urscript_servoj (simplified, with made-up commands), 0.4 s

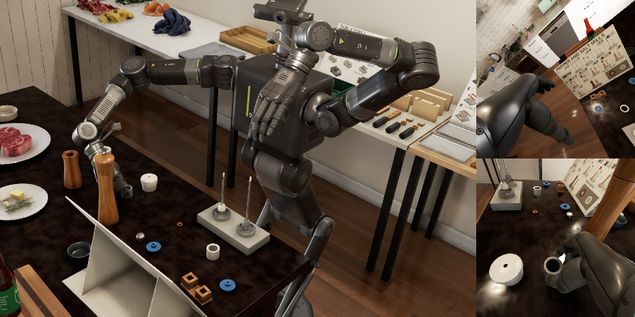R joints 78 58 -102 76 140 -64 -54, 420 -274 36, -44 24 -87, 48 88 0, 18, tips 15 23 124, 15 70 125, 6 44 69, -10 40 61, -21 40 55. L joints -4 136 37 100 121 -72 35, 399 277 491, 0 0 -100, -100 0 0, 96, tips 15 12 123, 21 -106 124, 4 -106 125, -13 -107 122, -28 -104 102. Torso joints 380. Base. Camera 1269 932 1056, -65 -56 -52, -68 73 7
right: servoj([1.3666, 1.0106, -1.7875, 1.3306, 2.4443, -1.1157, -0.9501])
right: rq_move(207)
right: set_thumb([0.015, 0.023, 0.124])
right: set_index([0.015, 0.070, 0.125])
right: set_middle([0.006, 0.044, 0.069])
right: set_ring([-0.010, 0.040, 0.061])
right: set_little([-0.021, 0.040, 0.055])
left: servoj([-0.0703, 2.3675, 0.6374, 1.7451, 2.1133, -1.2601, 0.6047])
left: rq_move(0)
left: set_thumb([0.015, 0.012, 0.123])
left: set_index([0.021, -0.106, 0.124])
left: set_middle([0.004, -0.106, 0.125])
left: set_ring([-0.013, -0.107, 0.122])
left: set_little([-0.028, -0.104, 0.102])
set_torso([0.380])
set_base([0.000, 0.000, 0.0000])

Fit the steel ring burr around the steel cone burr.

right: servoj([1.4969, 1.1056, -1.8107, 1.6219, 2.3751, -1.0703, -0.7584])
right: rq_move(245)
right: set_thumb([0.017, 0.044, 0.118])
right: set_index([0.018, 0.049, 0.119])
right: set_middle([0.006, 0.044, 0.064])
right: set_ring([-0.010, 0.041, 0.057])
right: set_little([-0.021, 0.041, 0.052])
left: servoj([-0.0698, 2.3691, 0.6391, 1.7405, 2.1159, -1.2634, 0.6019])
set_torso([0.378])
set_base([0.000, 0.000, 0.0001])
